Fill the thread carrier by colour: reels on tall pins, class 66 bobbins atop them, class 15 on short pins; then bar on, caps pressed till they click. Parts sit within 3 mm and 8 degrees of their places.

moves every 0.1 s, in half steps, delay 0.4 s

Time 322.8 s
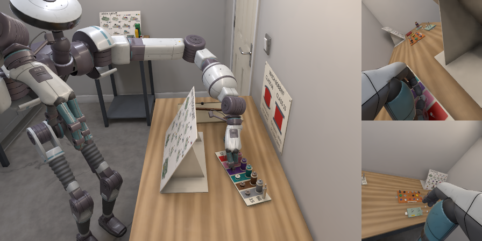C532 R424596396500600500577500436119t521486652i530630654m506630655e315608382 L543708490500600494502506600003t524459633i527426635m509445583e510622621

hold
Lt500502500i500498500
Lt500503500i499496500m500500503
Lt500502500m500500506
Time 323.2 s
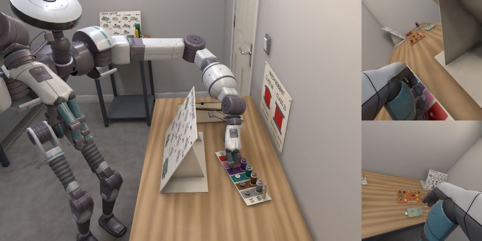C532 R424596396500600500577500436119t521486652i530630654m506630655e315608382 L543708490501600494502506600003t524459633i527426635m509445583e510622621

Lm500500507
L500494500m500500506
L500480500
L501460504m500500502
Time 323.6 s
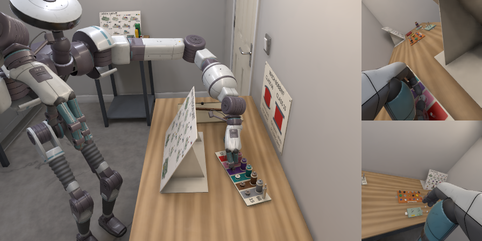C532 R424596396500600500577500436119t521486652i530630654m506630655e315608382 L543708490501600494502506600007t524461633i526422635m509446586e510622621

L502438514
L503428534m500500501
L504436561e479470560
L508450583e471474570
